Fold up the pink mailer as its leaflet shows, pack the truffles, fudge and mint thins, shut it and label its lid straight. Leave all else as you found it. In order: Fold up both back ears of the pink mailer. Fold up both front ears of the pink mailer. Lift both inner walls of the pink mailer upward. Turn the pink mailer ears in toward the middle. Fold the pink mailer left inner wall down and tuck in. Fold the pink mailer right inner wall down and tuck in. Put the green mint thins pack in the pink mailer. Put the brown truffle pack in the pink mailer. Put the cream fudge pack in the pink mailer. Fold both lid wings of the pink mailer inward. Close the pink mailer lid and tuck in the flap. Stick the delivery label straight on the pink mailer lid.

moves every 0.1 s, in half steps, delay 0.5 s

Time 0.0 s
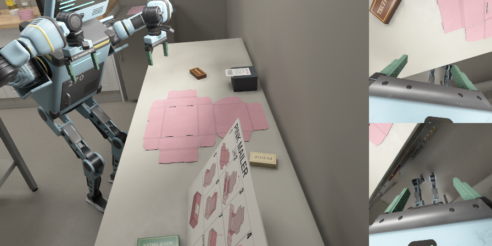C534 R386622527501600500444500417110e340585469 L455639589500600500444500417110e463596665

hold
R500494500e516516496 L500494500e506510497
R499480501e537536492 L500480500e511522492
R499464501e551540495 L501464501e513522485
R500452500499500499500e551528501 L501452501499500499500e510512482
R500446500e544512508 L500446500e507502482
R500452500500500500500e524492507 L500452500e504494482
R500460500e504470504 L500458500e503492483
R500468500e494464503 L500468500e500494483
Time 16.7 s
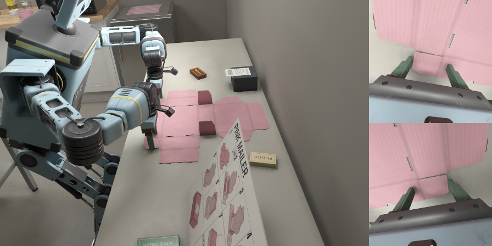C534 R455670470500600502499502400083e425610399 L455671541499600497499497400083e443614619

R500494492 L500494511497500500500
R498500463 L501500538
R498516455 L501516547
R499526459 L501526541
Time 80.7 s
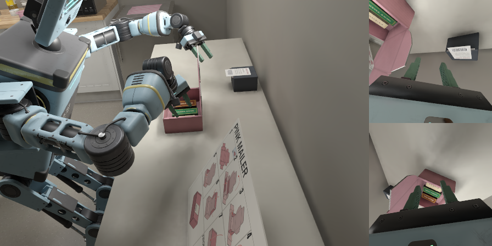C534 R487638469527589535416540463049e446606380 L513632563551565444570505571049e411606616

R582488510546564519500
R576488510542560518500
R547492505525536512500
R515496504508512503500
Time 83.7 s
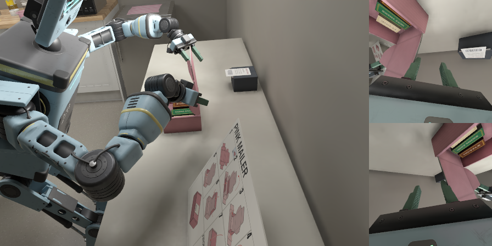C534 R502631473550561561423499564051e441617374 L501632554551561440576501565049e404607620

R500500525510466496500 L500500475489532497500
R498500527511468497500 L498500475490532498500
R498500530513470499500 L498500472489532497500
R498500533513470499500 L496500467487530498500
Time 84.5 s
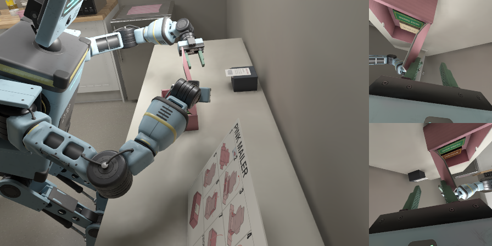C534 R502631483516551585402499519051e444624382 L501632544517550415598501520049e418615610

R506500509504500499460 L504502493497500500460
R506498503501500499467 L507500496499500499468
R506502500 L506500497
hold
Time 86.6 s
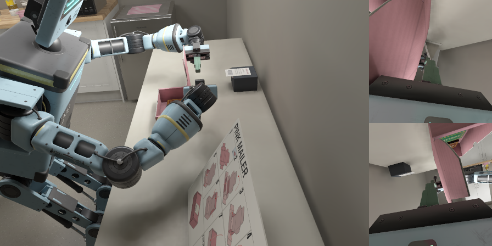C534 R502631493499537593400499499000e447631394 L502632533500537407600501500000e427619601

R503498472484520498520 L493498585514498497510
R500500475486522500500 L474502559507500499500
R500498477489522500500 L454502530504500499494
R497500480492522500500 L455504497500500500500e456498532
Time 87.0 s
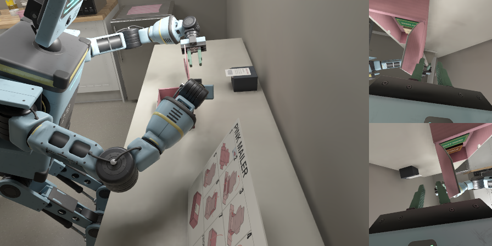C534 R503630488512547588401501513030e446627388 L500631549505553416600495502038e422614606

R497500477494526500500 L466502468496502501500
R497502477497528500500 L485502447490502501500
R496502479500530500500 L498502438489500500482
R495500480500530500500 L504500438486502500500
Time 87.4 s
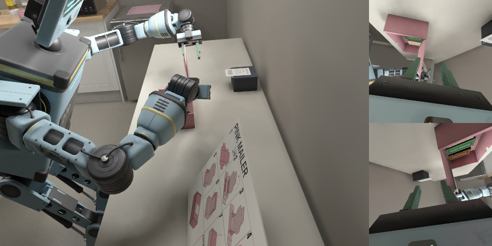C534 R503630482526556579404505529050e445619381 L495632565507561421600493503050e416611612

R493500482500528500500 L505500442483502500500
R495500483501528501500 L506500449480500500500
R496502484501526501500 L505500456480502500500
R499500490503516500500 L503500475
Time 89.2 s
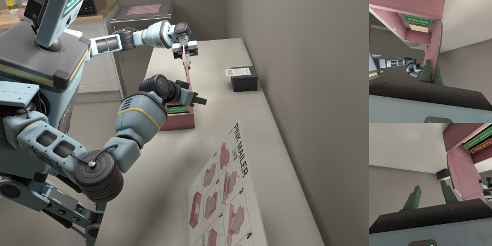C534 R501630473558557558427505569050e440617373 L491632543506543410600493503002e414618613

R487502507
R476502512
R472502514499500499500
R472502514
R474502517500496500500e503498503
R477502519501492499500e501496501
R484502521501482499500
R488502522503472497500
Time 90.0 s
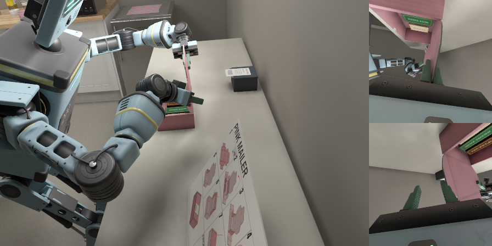C534 R498630474559557558427505569050e441617373 L491632543506543410600493503002e414618613

R494502523504466496500
R498502524504464496500
R500502523504464496500
R500502523504466496500
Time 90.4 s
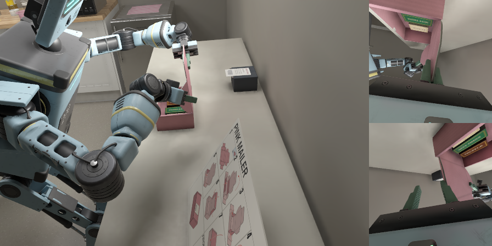C534 R492631478556556560424506565050e441617374 L491632543506543410600493503002e414618613

R500502525506468497500
R501500527506466497500
R501500530506466497500
R500500531509468497500
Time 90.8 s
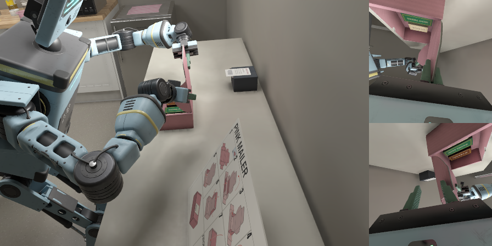C534 R491631482541554574411507544050e440617373 L491632543506542410600493503002e414618613

R497500534511470497500
R497500537513474499500
R499500537514482500500
R502502534514492500460
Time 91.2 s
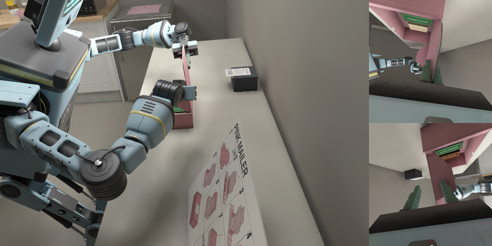C534 R491631487521550584402507520050e442619376 L491632543506543410600493503002e414618613

R505500523510498499460
R506500509504500499460
R507500502501500499469
R506500503500500500500
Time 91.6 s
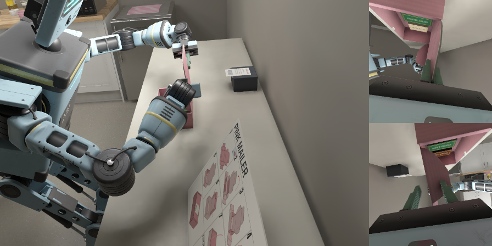C534 R490631495503543590400507499050e445625384 L491632543506543410600493503002e414618613

hold
hold
hold
L499500499500500500524
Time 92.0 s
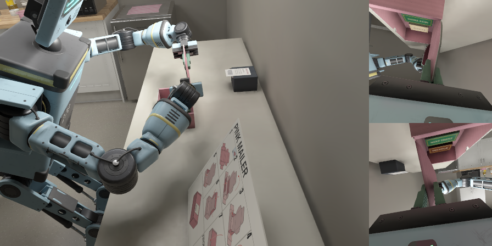C534 R491631498501537593400508497010e446629389 L491632543506543410600493503002e414618613

L500500500500502500500
hold
L503502503503502500521
L501502516508500500500
L500500525511498500500
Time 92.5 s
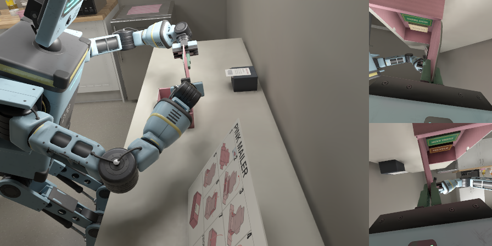C534 R492631499500537593400508497006e446629389 L491632543506543410600493503002e414618613

L498498533514498500500
L498498533516500499504
L500500534514500500500
L500500534514498500500
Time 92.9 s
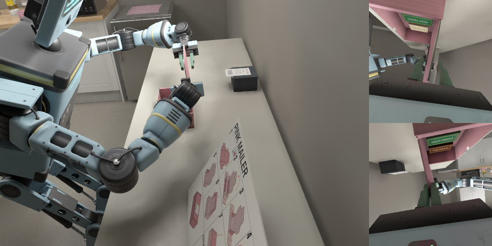C534 R492631499500537593400508497006e446629389 L491632543504543410600493502040e414618612

L500500534511498500500e496482507
Re501492496 L501498535506500500500e496484504
L502500537504500501500
L504500535503500500500
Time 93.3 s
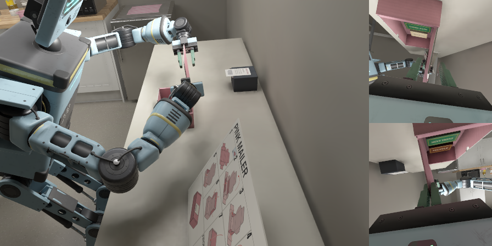C534 R492631499500537593400508497006e446629389 L491632549505552415600493502044e413615613

L502500531503500500500
L502500528503498500506
L507500521503492500500
L510500516500484500500
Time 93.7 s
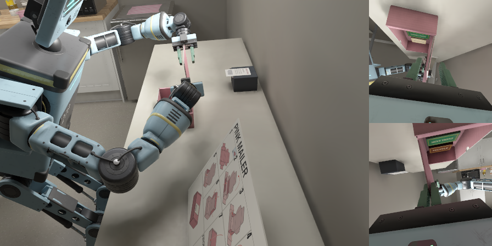C534 R492631499500537593400508497005e446629389 L491632557506559419600493502044e412612615

L513498510499474499500
L517500509499468499500
L518498507497464500500
L518498507497462500500
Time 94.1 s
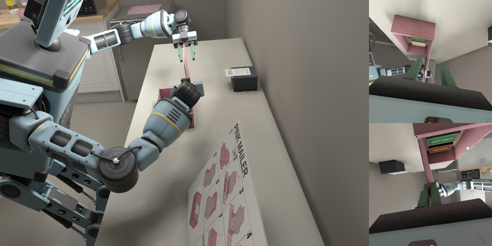C534 R492631499500537593400508497005e446628389 L491632564506560421600493502050e412611615

L517498506497462500500
L517500506497464500500
L514500503497468500500
L511500500497472500500
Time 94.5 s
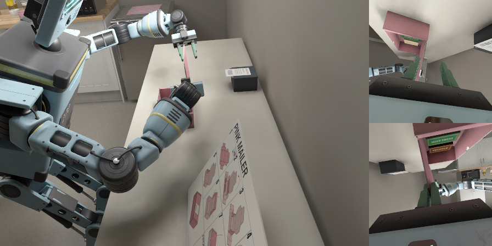C534 R492631499500537593400508497005e446628389 L494632567520560423598493520050e407611618

L507500499499476501500
L504500496499480501500
L500500492500484500500
L497502489500484500500
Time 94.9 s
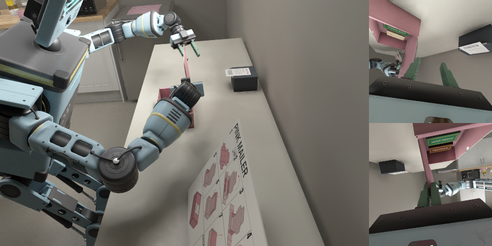C534 R492631499500537593400508497005e446628389 L498631568541559430588493547050e400610622

L497500489500484500500e489488505
L495500486497486500500
L486500486
L476502487500498500500
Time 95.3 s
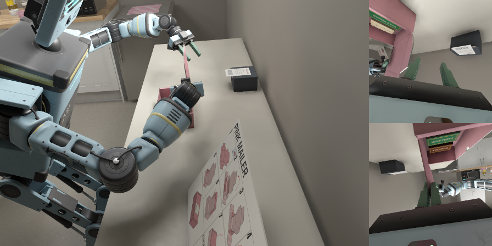C534 R492631499500537593400508497005e446628389 L499631568553558438578495563050e396609623

L470502487
L469504483
L473504481500504500500
L478502480500510500500
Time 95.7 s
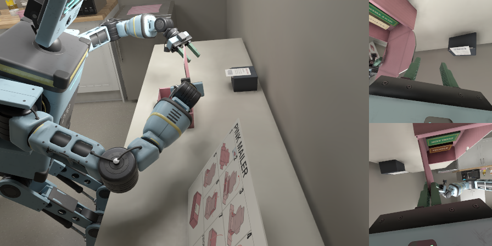C534 R492631499500537593400508497005e446628389 L499631565560557445570495571050e394608624

L486502477499520499500
L492502477497530497500
L496502476496536496500
L499502476496536496500
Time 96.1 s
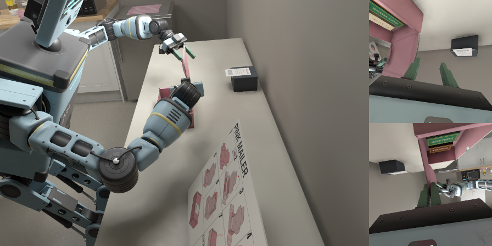C534 R492631499500537593400508497005e446628389 L493632563561557445569495572050e390607626

L499502476496536496500
L499500473496534496500
L499500473494534497500
L500500472494534497500e541510479
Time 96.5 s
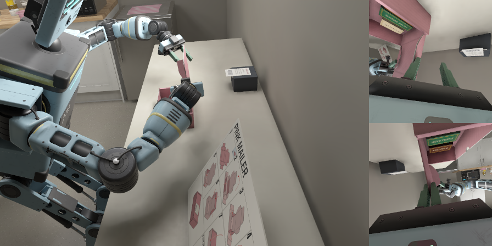C534 R492631499500537593400508497005e446628389 L489632558554556437578495562050e390608626

L500500472492534497500
L499500470492532497500
L498500466490530498500
L498502463487528498500
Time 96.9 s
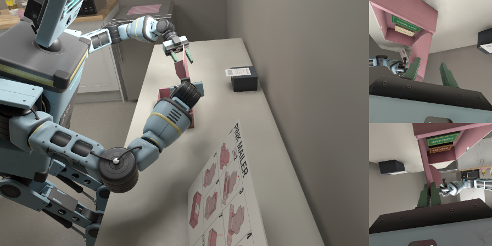C534 R492631499500537593400508497005e446628389 L489632553537552423592494540050e397611623

L501502463487520498500
L502500467487510498460
L505500479492502500460
L504500490496500501460
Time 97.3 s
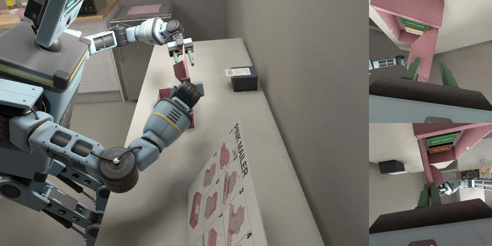C534 R492631499500537593400508496005e446628389 L489632548517547414598493516050e406614618

L507498496497500500469
L504500496
L501500496
hold
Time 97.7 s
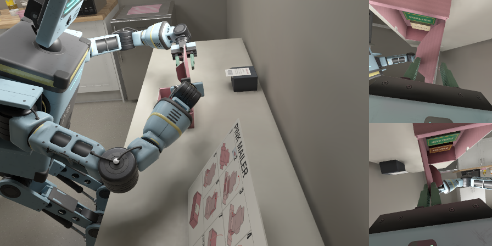C534 R492631499500537593400508497005e446628389 L489632540504539408600493501045e413618613

hold
hold
hold
R486504503500504486500 L486504497502498484500
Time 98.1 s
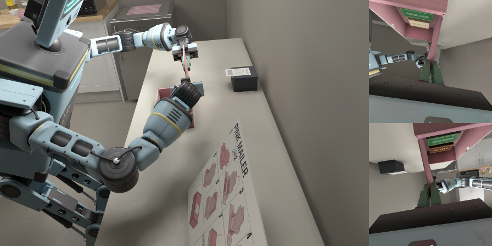C534 R492631499499538593400508496006e447628389 L490632539504537407600493501006e414619612

R470506504500504469500 L472506497500496469500
R466510505501504463500 L466510497501496463500
R469512505502502465500 L469512497501498463500
R472514505502502465500 L472514497500498466500
R473516504502502465500 L473516495500498466500e456500523
